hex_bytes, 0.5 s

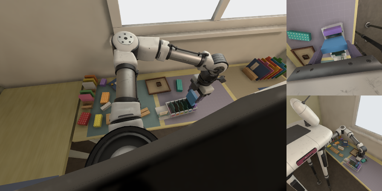R 292 500 335, -1 100 -1, 25 0 -97, 72. Base. Head -20 56. Camera 648, 0 83 56, 100 0 0

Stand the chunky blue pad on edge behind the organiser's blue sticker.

7FB8029668008008005F1800800800800800
